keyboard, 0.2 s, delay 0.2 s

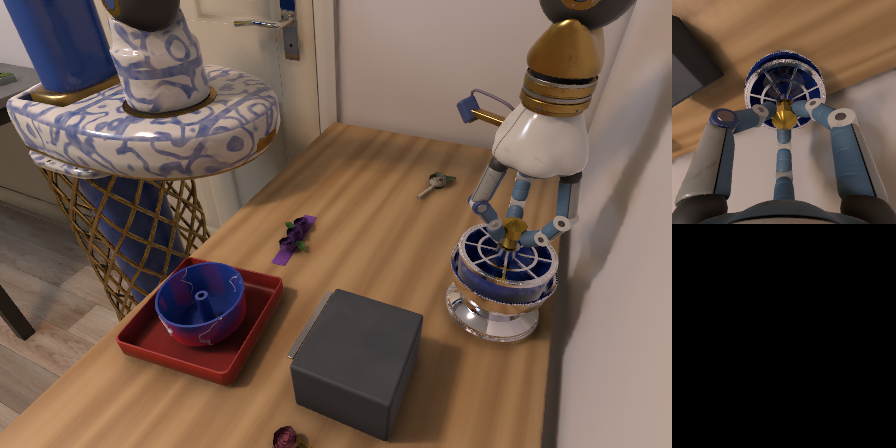R 196 313 381, -1 100 1, 99 1 14, 21, tips 0 -18 146, 17 9 146, -16 9 145. Base. Camera 1256, -2 62 78, 100 3 0

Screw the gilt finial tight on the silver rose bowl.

> s1 e23 x14
